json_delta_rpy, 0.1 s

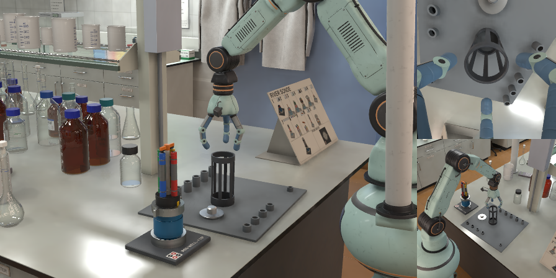R 490 -9 999, -1 0 -100, 99 -15 -1, 84, tips 0 -50 146, 43 25 146, -43 25 146. Base. Camera -303 1311 1446, 52 -81 -27, -84 -54 1

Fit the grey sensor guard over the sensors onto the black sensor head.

{"arm": {"position": {"x": 0.1, "y": -1.0, "z": -1.8}}}
